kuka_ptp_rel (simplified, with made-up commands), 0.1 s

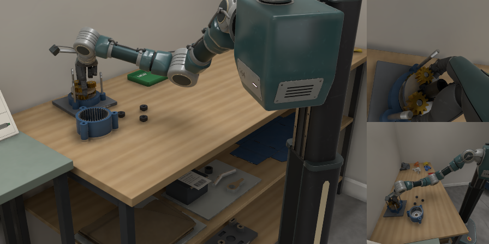R joints 15 45 16 76 5 -88 64, 445 -647 68, 2 1 -100, 1 -100 0, 82, tips 14 0 124, 23 97 125, 5 96 126, -10 43 56, -22 42 51. Torso joints 741. Base. Camera 514 959 731, -23 -86 -45, -97 26 1

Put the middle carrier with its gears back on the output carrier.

PTP_REL {A1 0.03, A2 0.01, A3 -0.01, A4 -0.06, A5 0.01, A6 0.03, A7 -0.01}
GRIP(95.6)
SET_thumb({thumb_x 0.1, thumb_y -5.8, thumb_z -0.5})
SET_index({index_x -0.2, index_y 3.7, index_z -0.5})
SET_middle({middle_x 0.5, middle_y 4.6, middle_z 0.0})
SET_ring({ring_x 0.1, ring_y -0.6, ring_z 2.1})
SET_little({little_x -0.5, little_y -0.6, little_z 1.7})
